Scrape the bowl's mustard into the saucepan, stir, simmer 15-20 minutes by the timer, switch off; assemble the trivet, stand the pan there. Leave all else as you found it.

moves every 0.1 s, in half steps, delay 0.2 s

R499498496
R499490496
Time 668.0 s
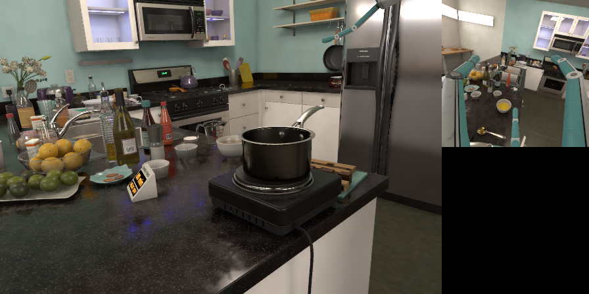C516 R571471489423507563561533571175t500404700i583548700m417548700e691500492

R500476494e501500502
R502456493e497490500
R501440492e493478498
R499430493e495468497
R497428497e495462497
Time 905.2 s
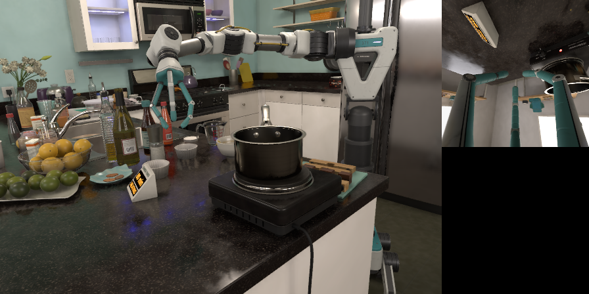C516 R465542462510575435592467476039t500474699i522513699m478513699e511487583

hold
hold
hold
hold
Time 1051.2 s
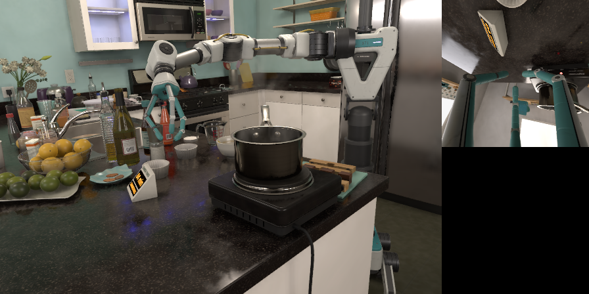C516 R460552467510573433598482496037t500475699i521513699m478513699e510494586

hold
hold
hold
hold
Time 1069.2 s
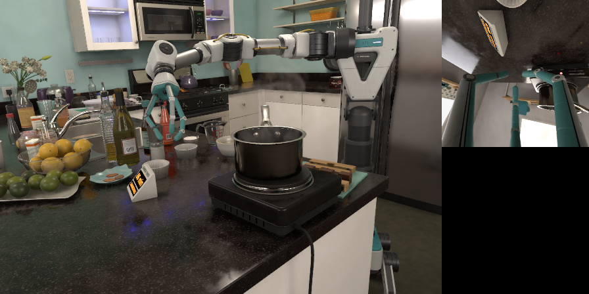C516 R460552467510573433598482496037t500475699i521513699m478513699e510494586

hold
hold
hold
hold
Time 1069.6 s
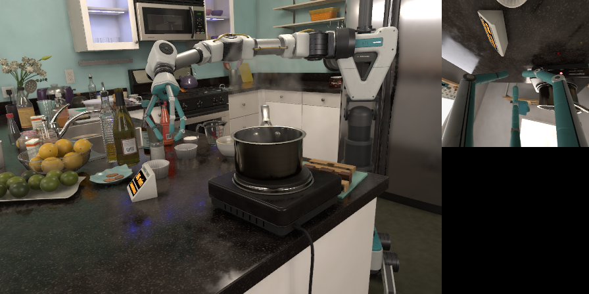C516 R460552467510573433598482496037t500475699i521513699m478513699e510494586

hold
hold
hold
hold
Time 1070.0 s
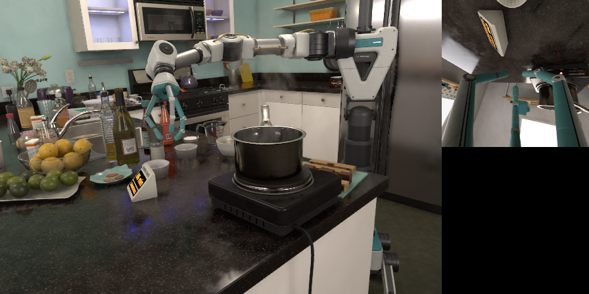C516 R460552467510573433598482496037t500475699i521513699m478513699e510494586

hold
hold
hold
hold
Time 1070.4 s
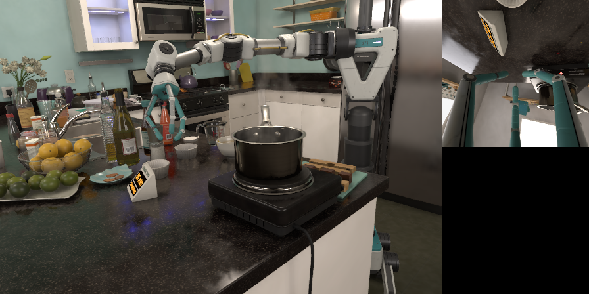C516 R460552467510573433598482496037t500475699i521513699m478513699e510494586

hold
hold
hold
hold
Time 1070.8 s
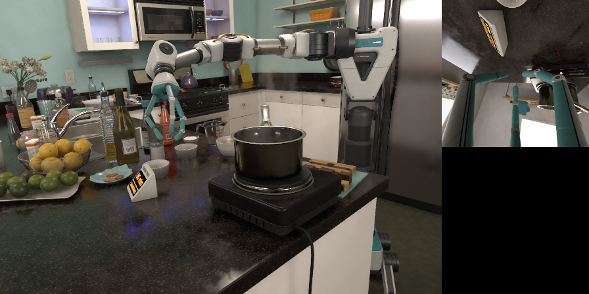C516 R460552467510573433598482496037t500475699i521513699m478513699e510494586

hold
hold
hold
hold
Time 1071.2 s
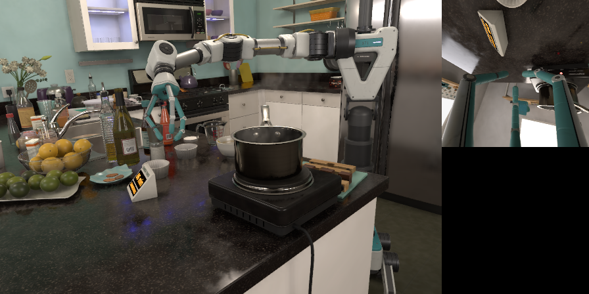C516 R460552467510573433598482496037t500475699i521513699m478513699e510494586

hold
hold
hold
hold
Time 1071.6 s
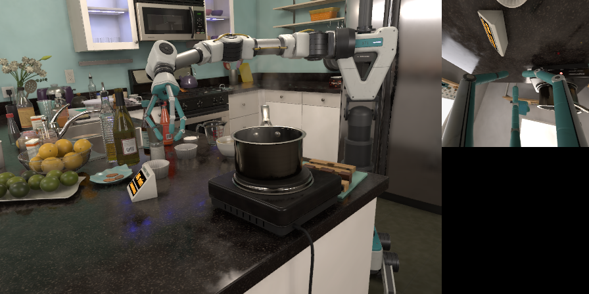C516 R460552467510573433598482496037t500475699i521513699m478513699e510494586

hold
hold
hold
hold
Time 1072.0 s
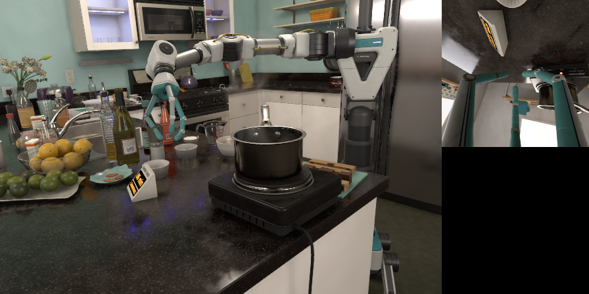C516 R460552467510573433598482496037t500475699i521513699m478513699e510494586

hold
hold
hold
hold
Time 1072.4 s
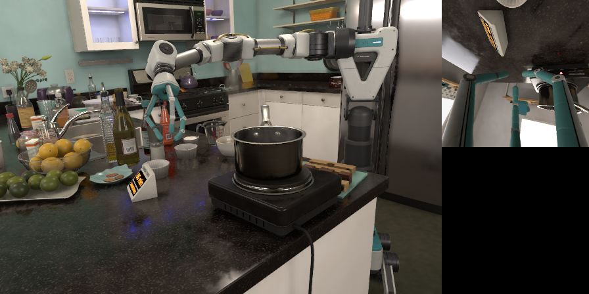C516 R460552467510573433598482496037t500475699i521513699m478513699e510494586

hold
hold
hold
hold
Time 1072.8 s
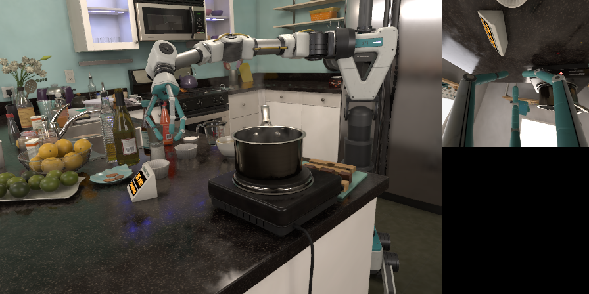C516 R460552467510573433598482496037t500475699i521513699m478513699e510494586

hold
hold
hold
hold
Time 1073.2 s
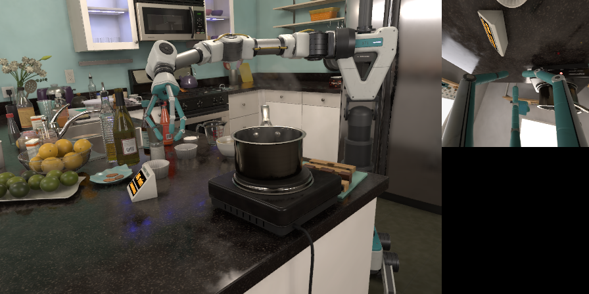C516 R460552467510573433598482496037t500475699i521513699m478513699e510494586

hold
hold
hold
hold
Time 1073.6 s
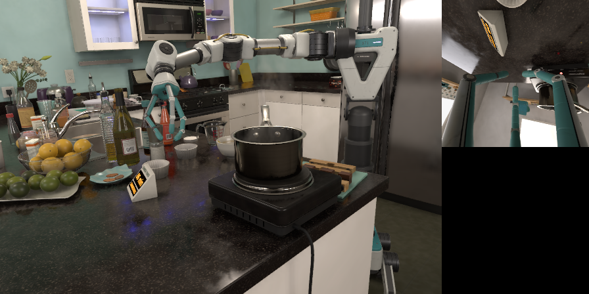C516 R460552467510573433598482496037t500475699i521513699m478513699e510494586

hold
hold
hold
hold
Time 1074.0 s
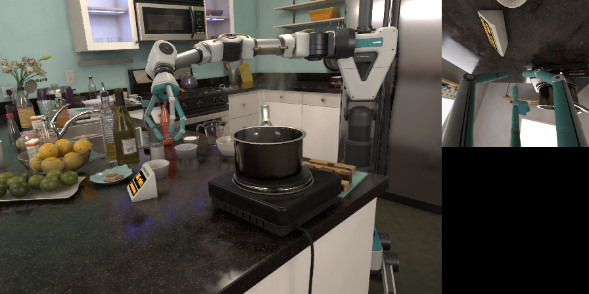C516 R460552467510573433598482496037t500475699i521513699m478513699e510494586

hold
hold
hold
hold
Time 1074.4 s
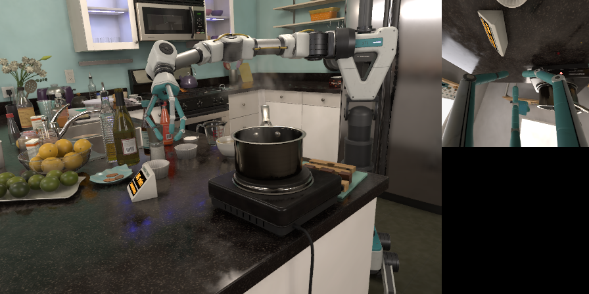C516 R460552467510573433598482496037t500475699i521513699m478513699e510494586

hold
hold
hold
hold
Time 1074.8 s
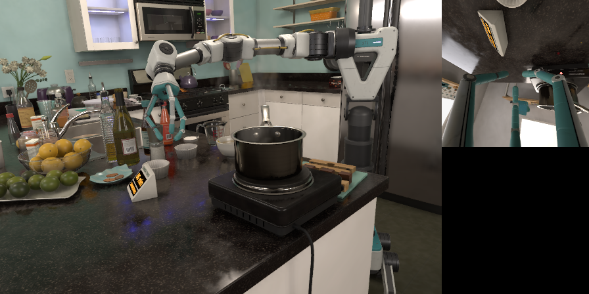C516 R460552467510573433598482496037t500475699i521513699m478513699e510494586

hold
hold
hold
hold
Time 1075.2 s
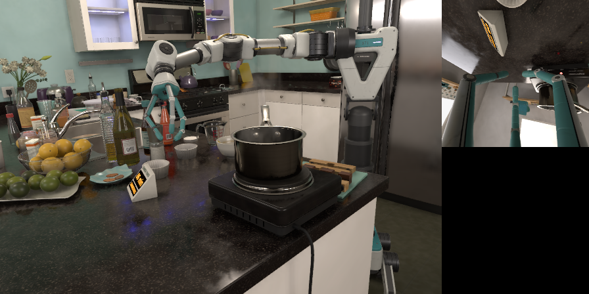C516 R460552467510573433598482496037t500475699i521513699m478513699e510494586

hold
hold
hold
hold
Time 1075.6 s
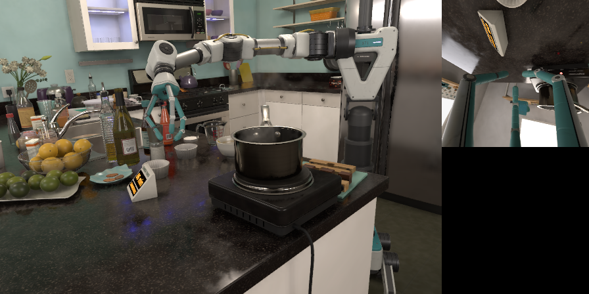C516 R460552467510573433598482496037t500475699i521513699m478513699e510494586

hold
hold
hold
hold
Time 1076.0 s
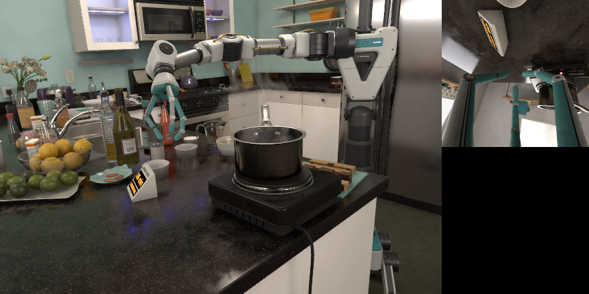C516 R460552467510573433598482496037t500475699i521513699m478513699e510494586

hold
hold
hold
hold
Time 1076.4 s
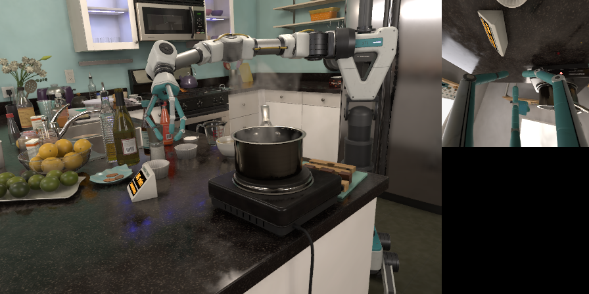C516 R460552467510573433598482496037t500475699i521513699m478513699e510494586

hold
hold
hold
hold
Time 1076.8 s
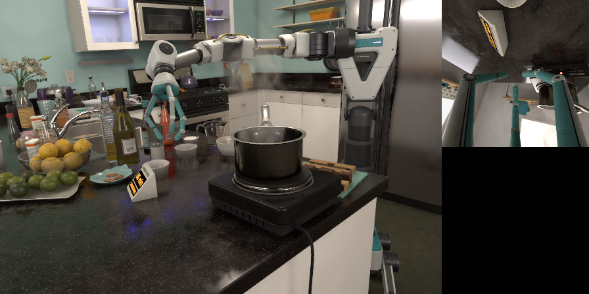C516 R460552467510573433598482496037t500475699i521513699m478513699e510494586

hold
hold
hold
hold
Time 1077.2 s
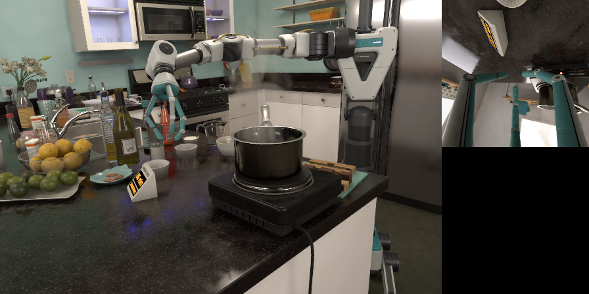C516 R460552467510573433598482496037t500475699i521513699m478513699e510494586

hold
hold
hold
hold
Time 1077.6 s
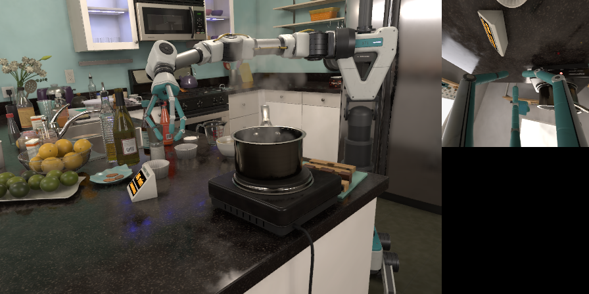C516 R460552467510573433598482496037t500475699i521513699m478513699e510494586

hold
hold
hold
hold
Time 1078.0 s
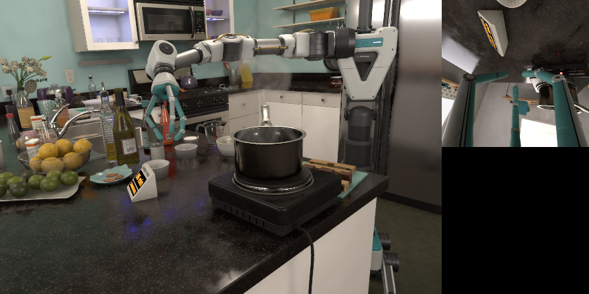C516 R460552467510573433598482496037t500475699i521513699m478513699e510494586

hold
hold
hold
hold
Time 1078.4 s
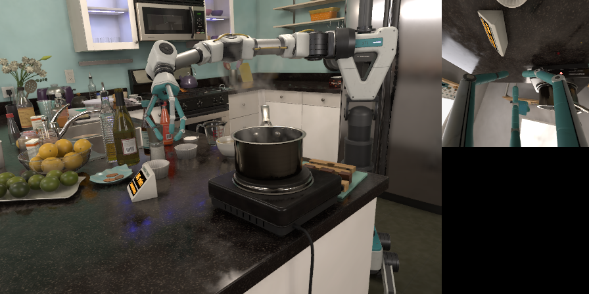C516 R460552467510573433598482496037t500475699i521513699m478513699e510494586

hold
hold
hold
hold
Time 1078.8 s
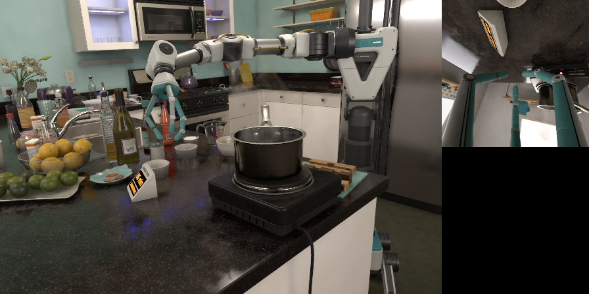C516 R460552467510573433598482496037t500475699i521513699m478513699e510494586

hold
hold
hold
hold
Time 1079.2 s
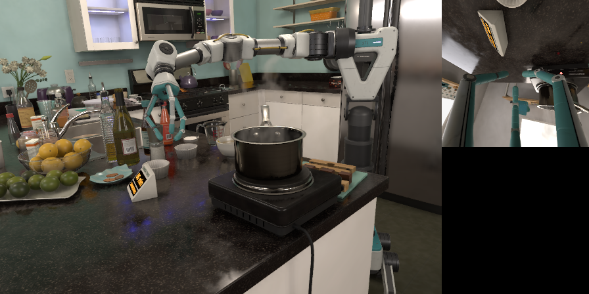C516 R460552467510573433598482496037t500475699i521513699m478513699e510494586

hold
hold
hold
hold
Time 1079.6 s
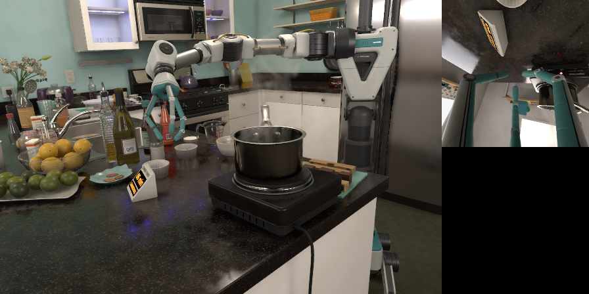C516 R460552467510573433598482496037t500475699i521513699m478513699e510494586

hold
hold
hold
hold
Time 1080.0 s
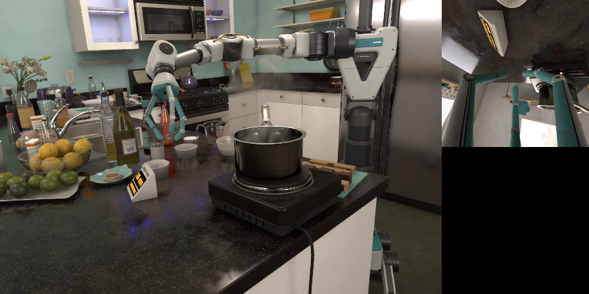C516 R460552467510573433598482496037t500475699i521513699m478513699e510494586

hold
hold
hold
hold
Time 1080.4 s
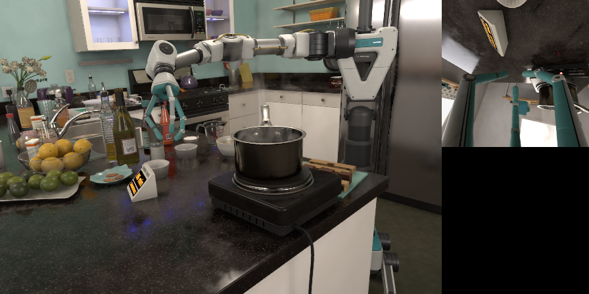C516 R460552467510573433598482496037t500475699i521513699m478513699e510494586

hold
hold
hold
hold
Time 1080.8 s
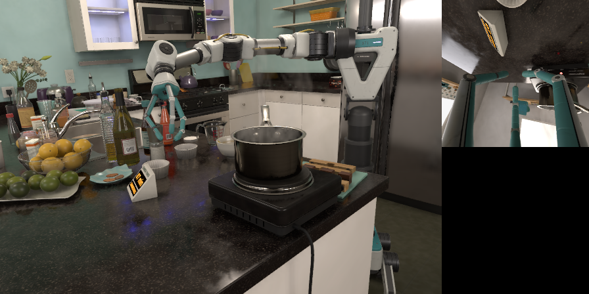C516 R460552467510573433598482496037t500475699i521513699m478513699e510494586

hold
hold
hold
hold
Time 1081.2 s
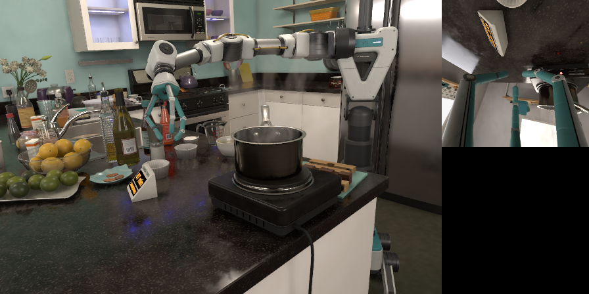C516 R460552467510573433598482496037t500475699i521513699m478513699e510494586

hold
hold
hold
hold
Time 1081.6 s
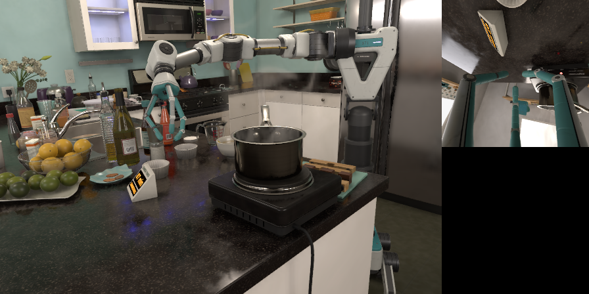C516 R460552467510573433598482496037t500475699i521513699m478513699e510494586

hold
hold
hold
hold
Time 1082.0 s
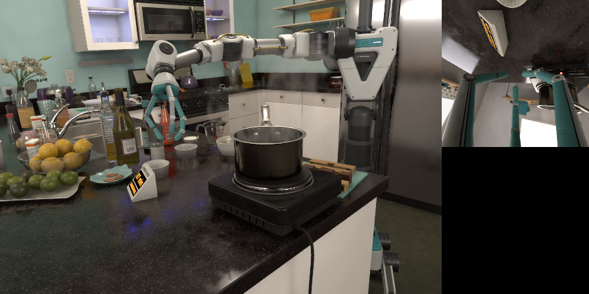C516 R460552467510573433598482496037t500475699i521513699m478513699e510494586

hold
hold
hold
hold
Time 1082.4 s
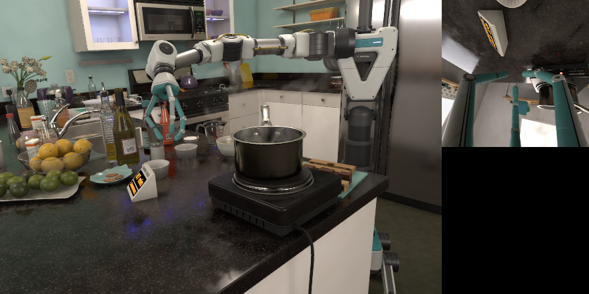C516 R460552467510573433598482496037t500475699i521513699m478513699e510494586

hold
hold
hold
hold
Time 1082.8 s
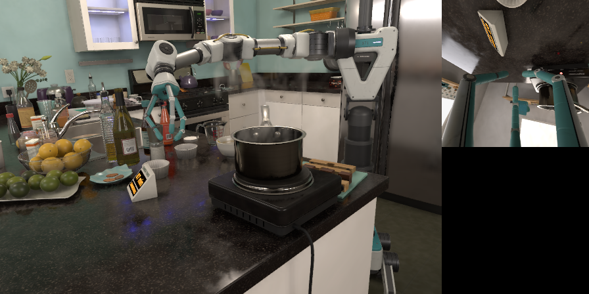C516 R460552467510573433598482496037t500475699i521513699m478513699e510494586

hold
hold
hold
hold
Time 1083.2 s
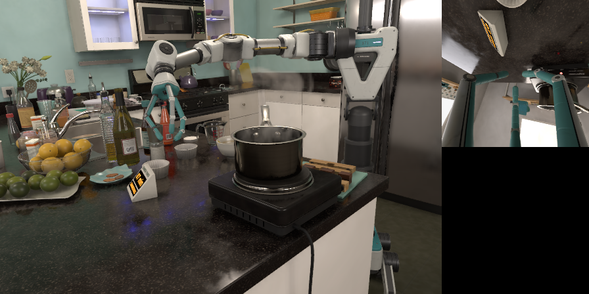C516 R460552467510573433598482496037t500475699i521513699m478513699e510494586

hold
hold
hold
hold
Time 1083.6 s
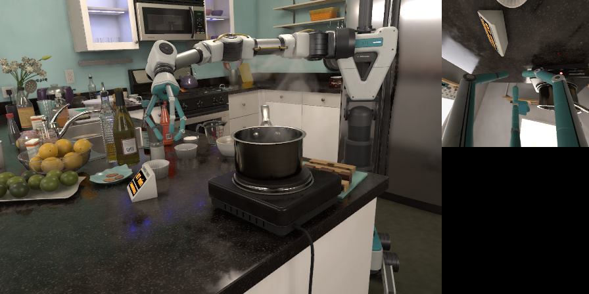C516 R460552467510573433598482496037t500475699i521513699m478513699e510494586

hold
hold
hold
hold
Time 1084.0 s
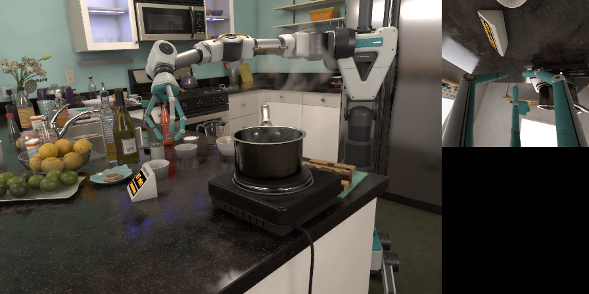C516 R460552467510573433598482496037t500475699i521513699m478513699e510494586

hold
hold
hold
hold
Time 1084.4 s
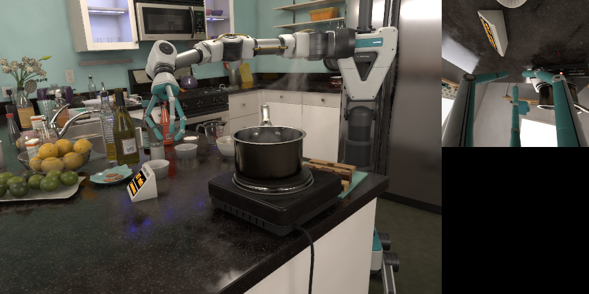C516 R460552467510573433598482496037t500475699i521513699m478513699e510494586

hold
hold
hold
hold
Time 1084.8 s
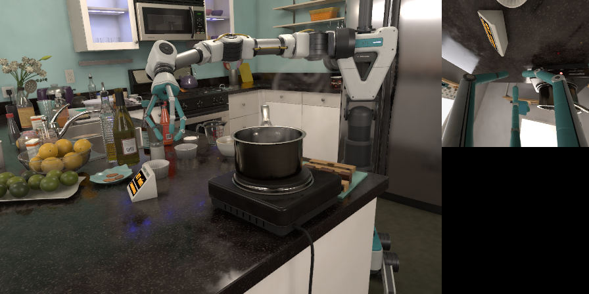C516 R460552467510573433598482496037t500475699i521513699m478513699e510494586

hold
hold
hold
hold
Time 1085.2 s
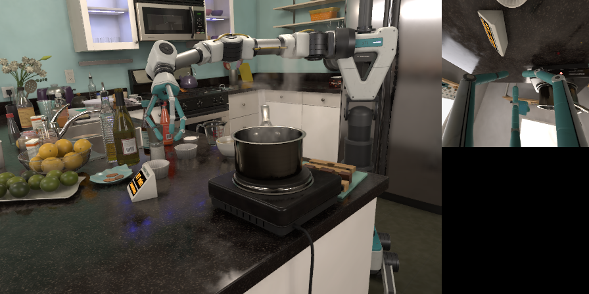C516 R460552467510573433598482496037t500475699i521513699m478513699e510494586

hold
hold
hold
hold
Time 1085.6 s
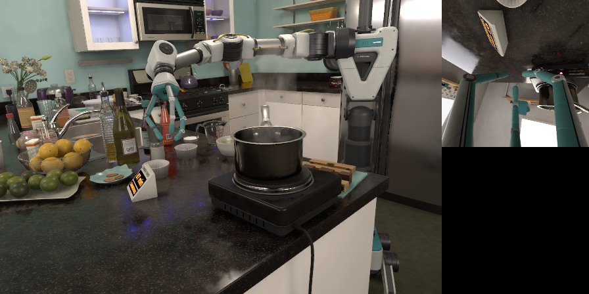C516 R460552467510573433598482496037t500475699i521513699m478513699e510494586

hold
hold
hold
hold
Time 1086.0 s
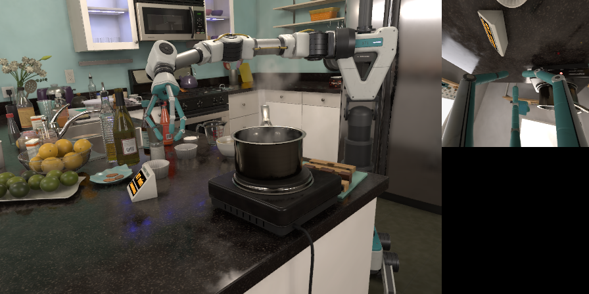C516 R460552467510573433598482496037t500475699i521513699m478513699e510494586

hold
hold
hold
hold
